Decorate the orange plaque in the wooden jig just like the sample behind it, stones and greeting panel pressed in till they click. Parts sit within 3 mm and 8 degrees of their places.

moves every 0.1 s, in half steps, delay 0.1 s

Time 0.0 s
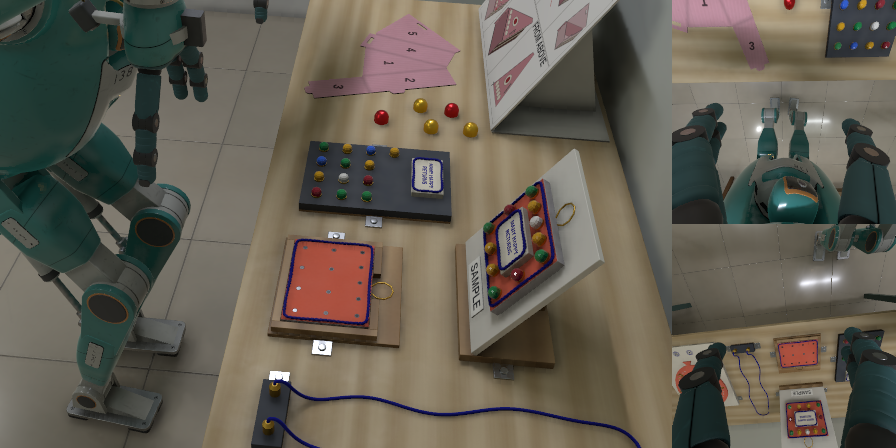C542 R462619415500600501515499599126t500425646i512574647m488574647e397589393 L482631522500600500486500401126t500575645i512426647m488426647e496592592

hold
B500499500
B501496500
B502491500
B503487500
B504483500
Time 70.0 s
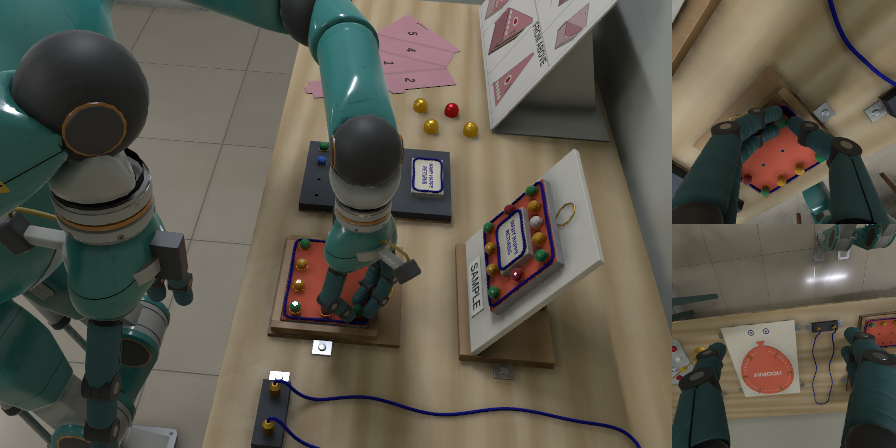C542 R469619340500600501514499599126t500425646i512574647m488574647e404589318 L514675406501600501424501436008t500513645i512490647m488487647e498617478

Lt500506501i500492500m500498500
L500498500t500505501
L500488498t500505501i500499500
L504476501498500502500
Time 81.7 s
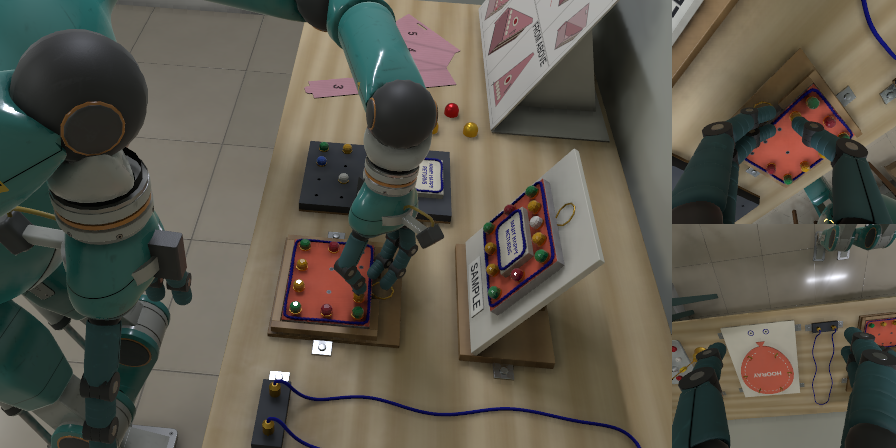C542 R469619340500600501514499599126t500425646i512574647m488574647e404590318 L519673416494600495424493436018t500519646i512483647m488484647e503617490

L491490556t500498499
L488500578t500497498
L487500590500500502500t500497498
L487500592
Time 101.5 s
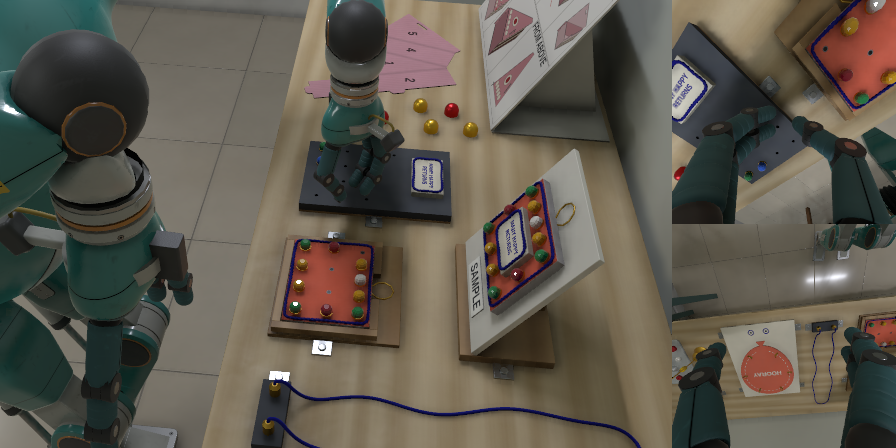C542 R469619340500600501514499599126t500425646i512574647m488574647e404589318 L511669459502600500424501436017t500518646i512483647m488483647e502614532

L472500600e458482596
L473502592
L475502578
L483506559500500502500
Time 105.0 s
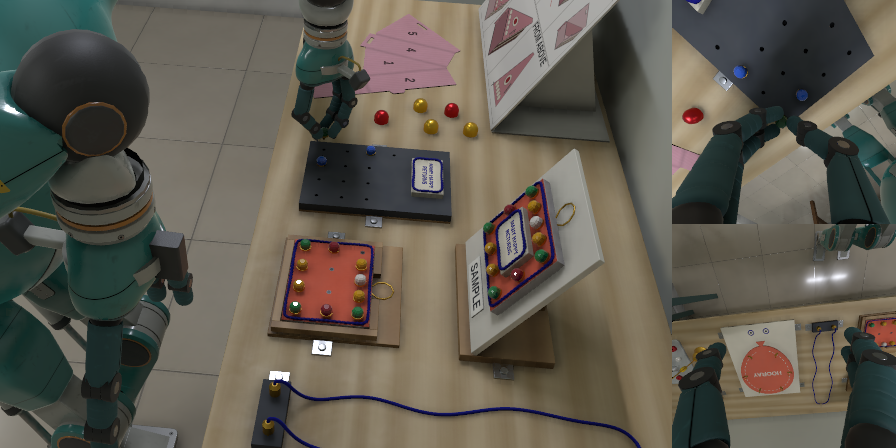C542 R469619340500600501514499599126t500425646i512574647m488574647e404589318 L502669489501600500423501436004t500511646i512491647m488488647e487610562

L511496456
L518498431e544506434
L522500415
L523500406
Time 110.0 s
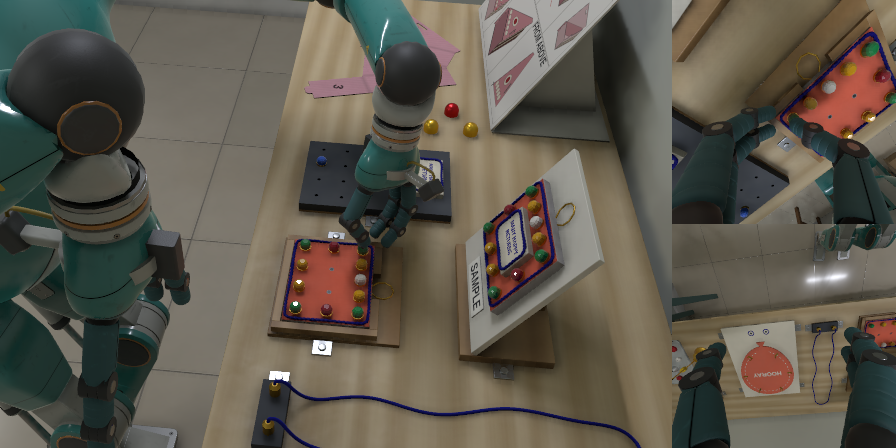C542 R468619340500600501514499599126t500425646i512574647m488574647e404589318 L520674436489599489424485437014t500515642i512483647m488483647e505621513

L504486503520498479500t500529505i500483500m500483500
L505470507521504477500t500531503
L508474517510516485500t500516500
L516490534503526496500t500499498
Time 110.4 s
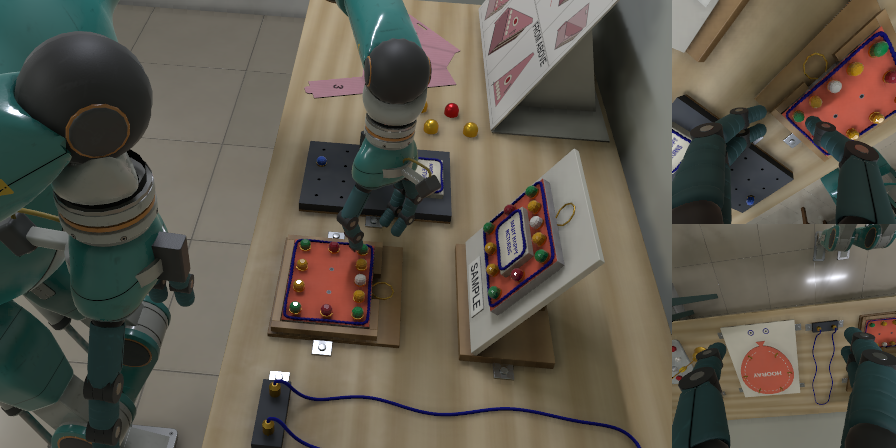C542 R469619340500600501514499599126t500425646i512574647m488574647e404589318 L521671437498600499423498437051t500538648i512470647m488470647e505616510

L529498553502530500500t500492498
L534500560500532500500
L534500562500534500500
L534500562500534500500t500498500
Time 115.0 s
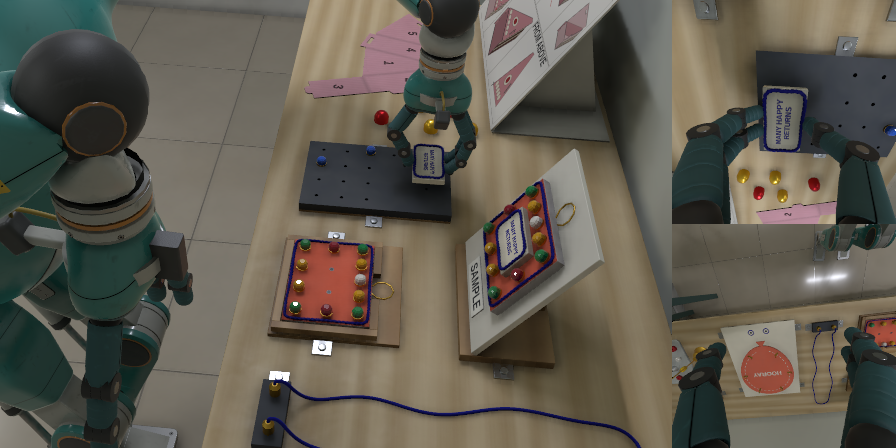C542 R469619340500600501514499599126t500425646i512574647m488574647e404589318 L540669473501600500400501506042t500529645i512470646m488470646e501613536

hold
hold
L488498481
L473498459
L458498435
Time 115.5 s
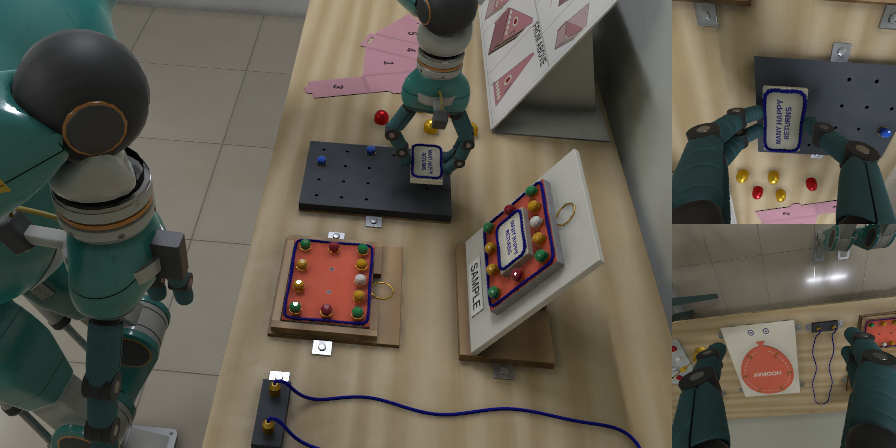C542 R469619340500600501514499599126t500425646i512574647m488574647e404589318 L537668469501600500400501506042t500529645i512470646m488470647e502613534

L446500420
L441500413
L442500410
L442500410
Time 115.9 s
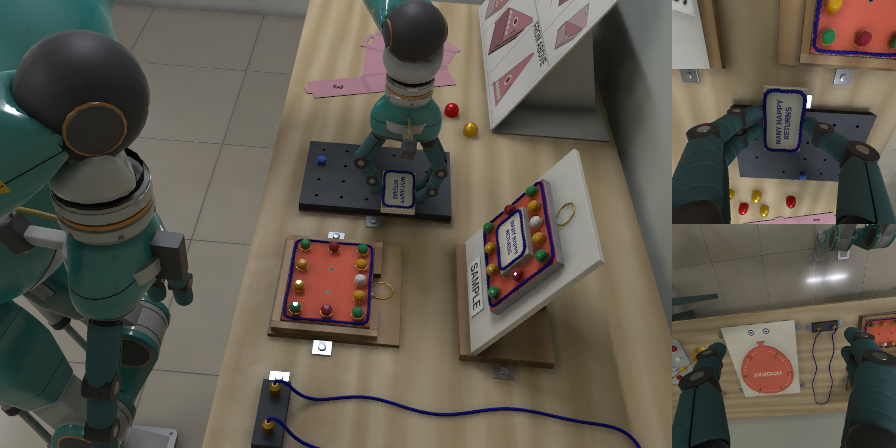C542 R469619340500600501514499599126t500425646i512574647m488574647e404589318 L525668451501600500400501506042t500529645i512470646m488470646e505613521

L440500411
L441500413
L443500414
L450500426
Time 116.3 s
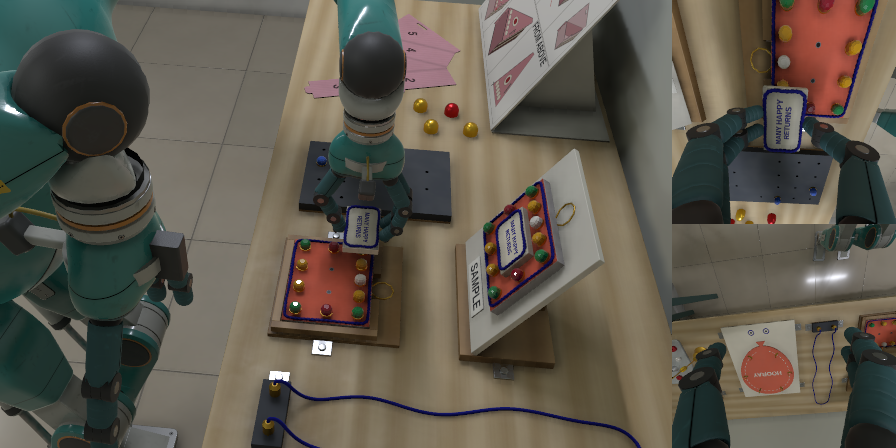C542 R469619340500600501514499599126t500425646i512574647m488574647e404589318 L513668431501600500400501506042t500529645i512470646m488470646e505614504

L460502438
L473506459
L483508474
L495516489
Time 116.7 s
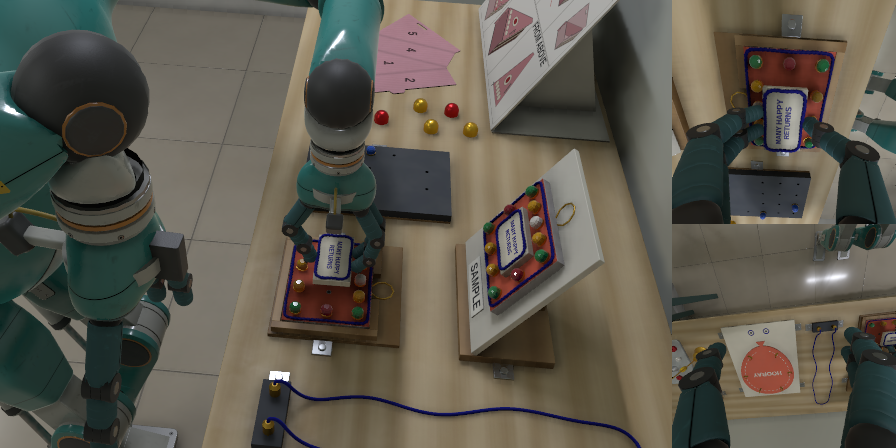C542 R469619340500600501514499599126t500425646i512574647m488574647e404589318 L506669421501600500400501506042t500529645i512470646m488470646e504615495

L500522496
L500516500
hold
hold
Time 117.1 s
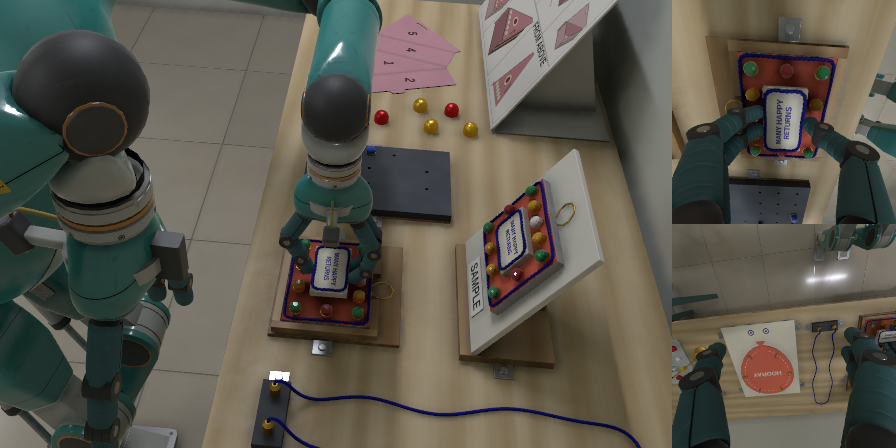C542 R469619340500600501514499599126t500425646i512574647m488574647e404589318 L506672420501600500400501506042t500529646i512470646m488470647e504616494

L500502502500498500500
L500506502
L500510500
L500512500
L500508500
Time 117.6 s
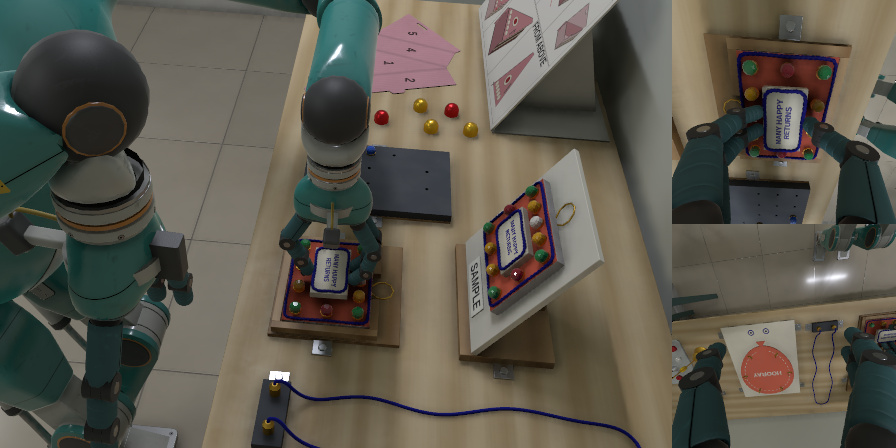C542 R469619340500600501514499599126t500425646i512574647m488574647e404589318 L506674421501600500400501506042t500529646i512470646m488470647e504617495

L500504500
hold
hold
L498504500499500490500t500497500i500502500m500503500
L494506501499500478500t500501500i500500501m500501500
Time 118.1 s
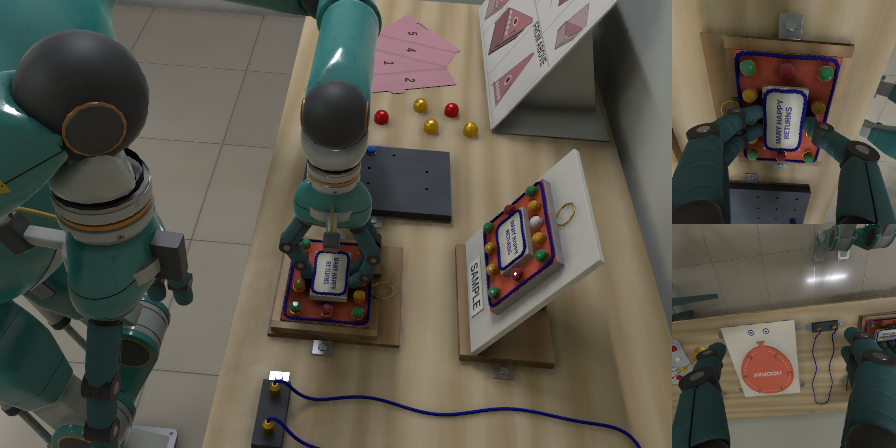C542 R469619340500600501514499599126t500425646i512574647m488574647e404589318 L506675421501600500400501505042t500529646i512470646m488470647e504617495

L494500501499500474500t500501500i500498500m500498500
L496496500499500476500t500502500
L502484500499500492500
L506474499501500510500i500501500m500501500
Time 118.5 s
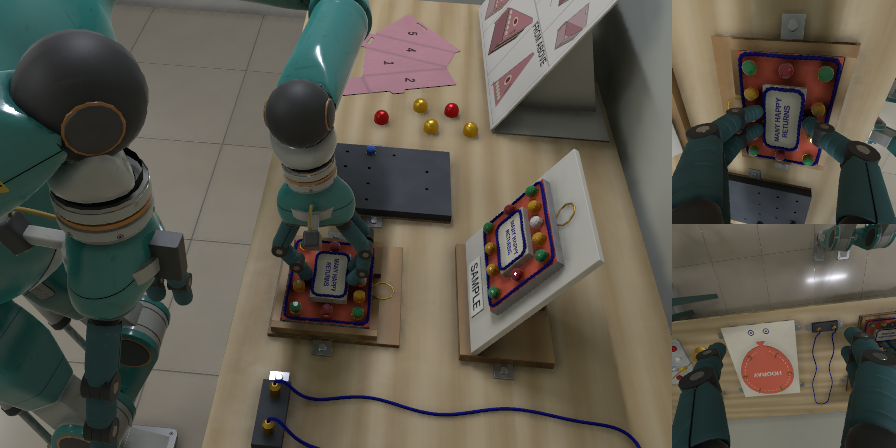C542 R469619340500600501514499599126t500425646i512574647m488574647e404589318 L505674421518598499402518505044t500530645i512469647m488469647e504615495

L506478499501498512500t500502500i500501500m500501500
L500492500501500506500t500501500
hold
L500500500
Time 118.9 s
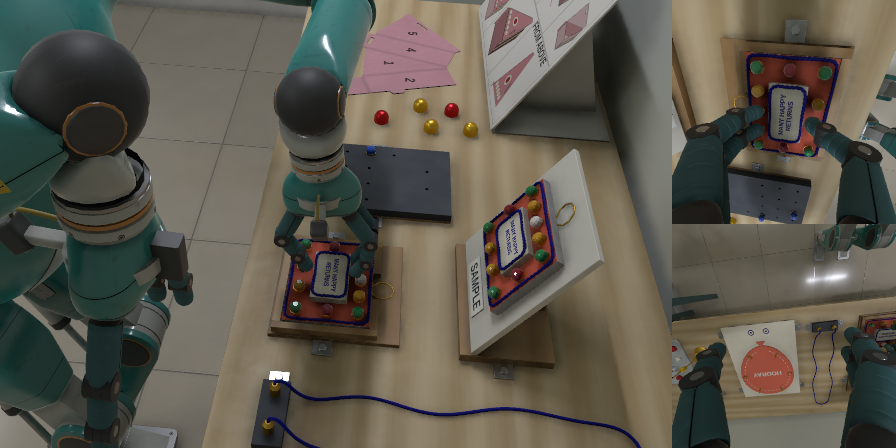C542 R469619340500600501514499599126t500425646i512574647m488574647e404589318 L506670421512599500401512505046t500532646i512469647m488469647e504614495

L506500499500500502500
L534502498500500512500
L558504497501500522500
L544512497
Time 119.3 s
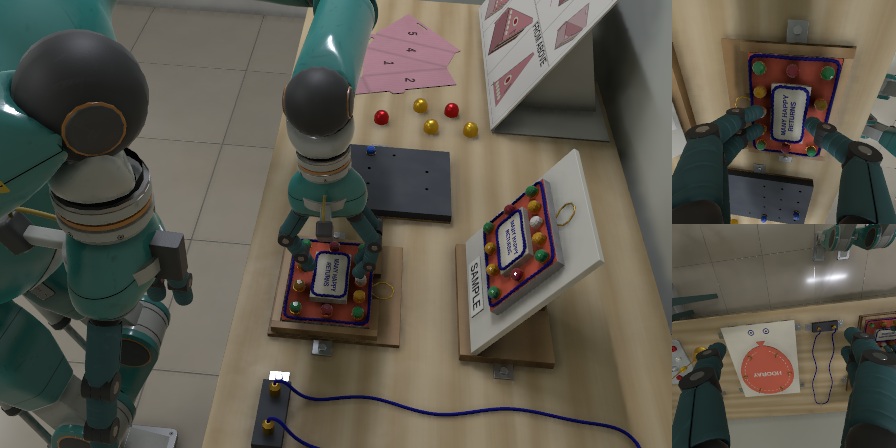C542 R469619340500600501514499599126t500425646i512574647m488574647e404589318 L509671420508600500400508506045t500532646i512469647m488469647e504614495

L516524498500500504500
L500538500
L498546500
L500546500
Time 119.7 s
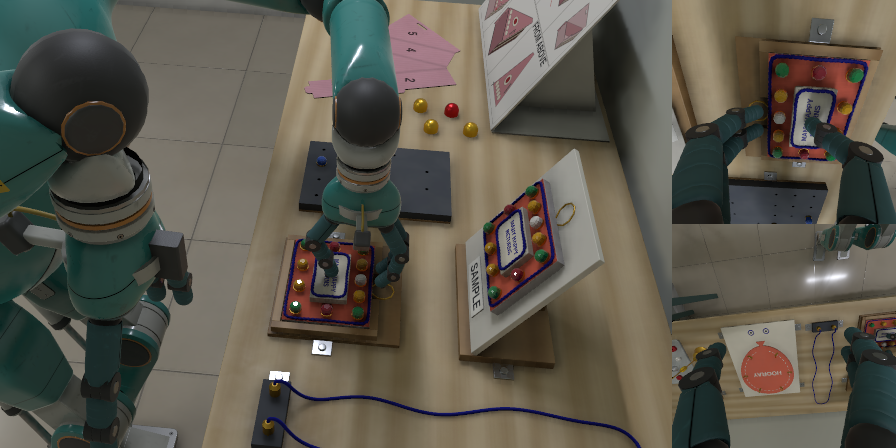C542 R468619341500600501514499599126t500425646i512574647m488574647e404589318 L514674420500600500400500506044t500531644i512469647m488469647e503617493

L504544500502500498500
Lt500504503
Lt500504504
L504536501t500510504i500495500m500495500
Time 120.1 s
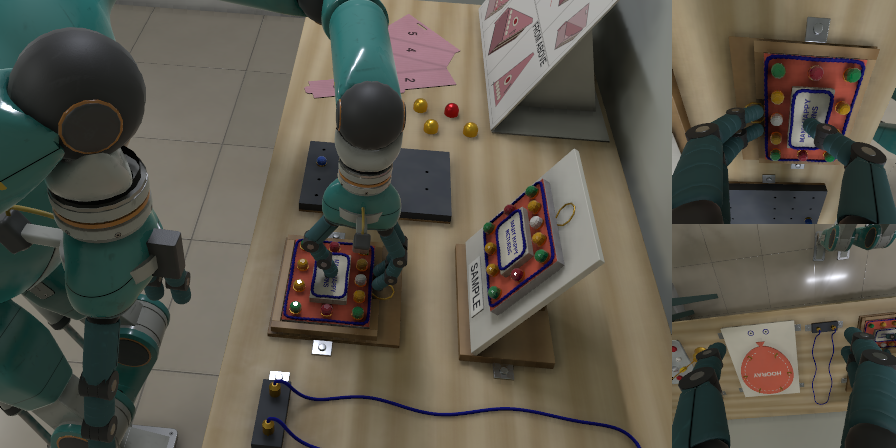C542 R468619341500600500514499599126t500425646i512574647m488574647e404589318 L514674420497600500400497507043t500530643i512469647m488469647e503617493

L502506502t500521504i500486500m500487500
L502470502t500528503i500483500m500483500
L494440501t500529501m500487500
L486418500t500509499
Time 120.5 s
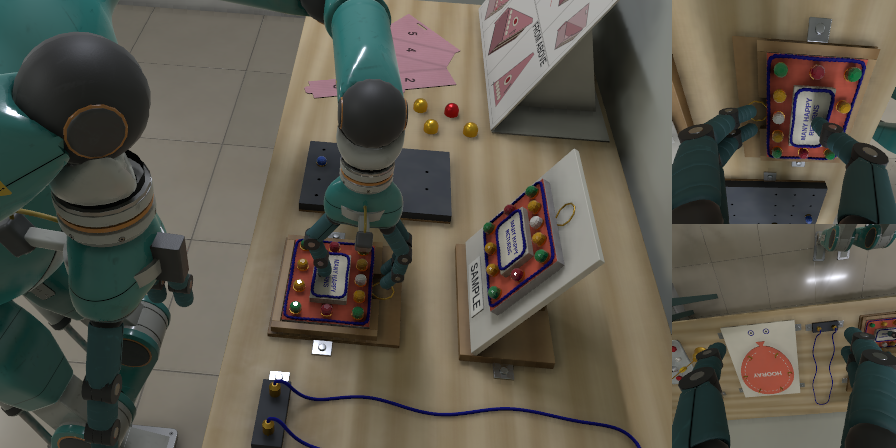C542 R469619340500600501514499599126t500425646i512574647m488574647e404590317 L514670420499600500400499506077t500551647i512456647m488457647e503613493

L476416501t500496499
L470416502t500491499
L466420502
L462432503
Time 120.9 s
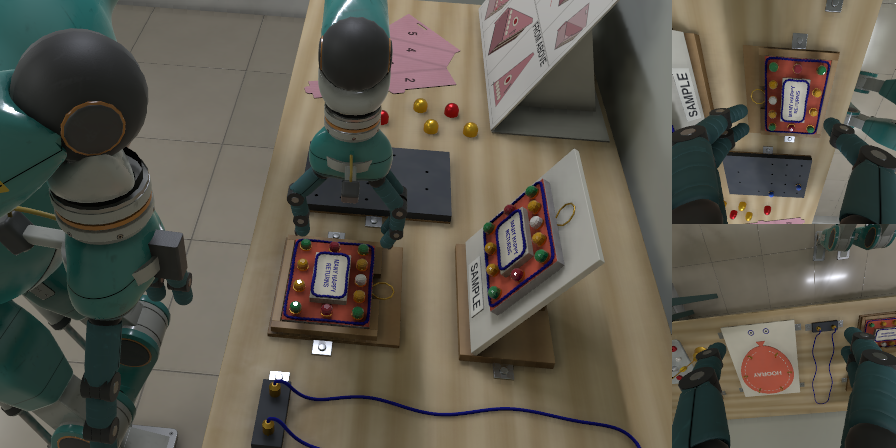C542 R469619340500600501514499599126t500425646i512574647m488574647e404589318 L510654420501600500400501506083t500552646i512452647m488453647e503606493

L464446502
L474462503e494462501
L486480502
hold
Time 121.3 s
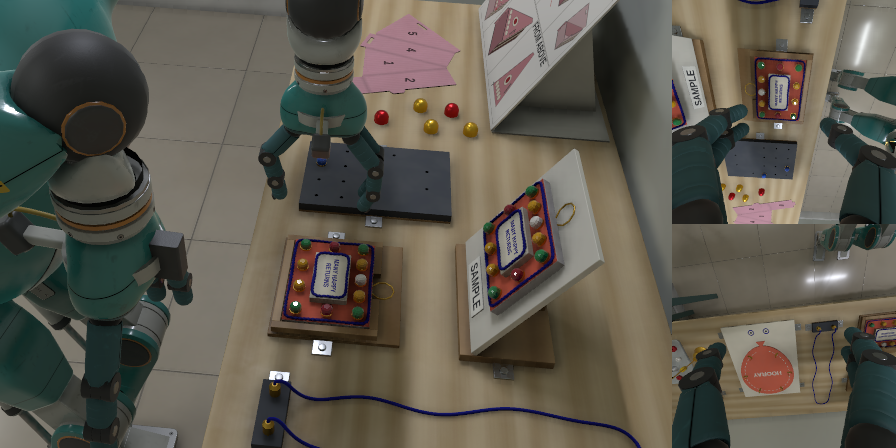C542 R469619340500600501514499599126t500425646i512574647m488574647e404589318 L502641421501600500400501506080t500549645i512452647m488452647e502598493

hold
hold
hold
hold
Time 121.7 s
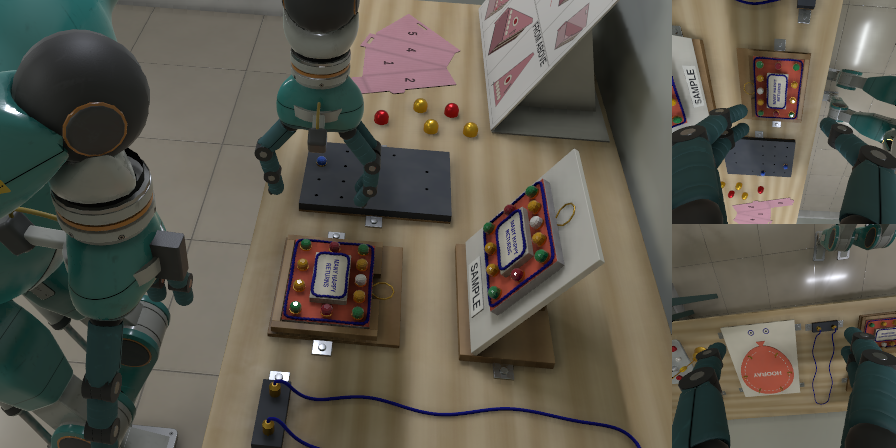C542 R469619340500600501514499599126t500425646i512574647m488574647e404589318 L502641421501600500400501506080t500549645i512452647m488452647e502596494

hold
hold
hold
hold
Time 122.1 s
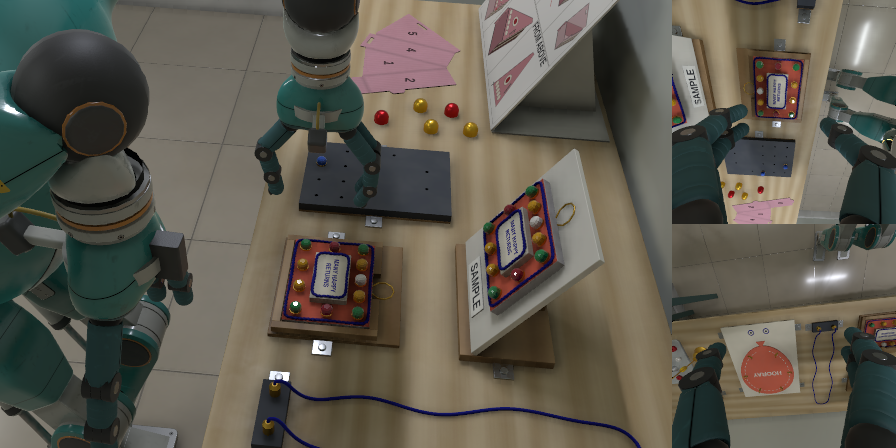C542 R469619340500600501514499599126t500425646i512574647m488574647e404589318 L502641421501600500400501506080t500549645i512452647m488452647e502596494

hold
hold
hold
hold
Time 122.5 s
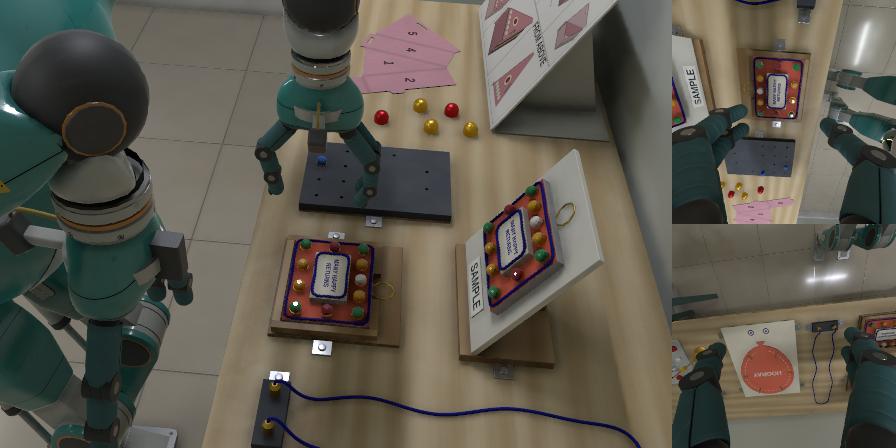C542 R469619340500600501514499599126t500425646i512574647m488574647e404589318 L502641421501600500400501506080t500549645i512452647m488452647e502596494

done
